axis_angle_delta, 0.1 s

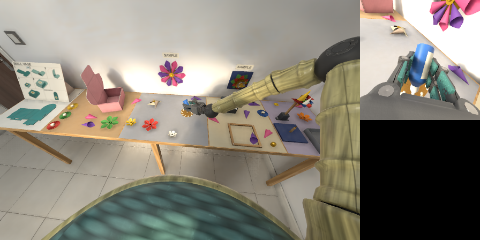R 797 132 851, 54 72 -43, 81 -59 1, 36. Base. Camera 127 19 1449, 65 16 -75, 25 -97 0

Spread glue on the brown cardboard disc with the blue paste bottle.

position: -0.2 -0.2 0.4; rotation: 0.34 0.94 0.00 1.8; gripper: 3.1
base: 0.0 0.0 0.0
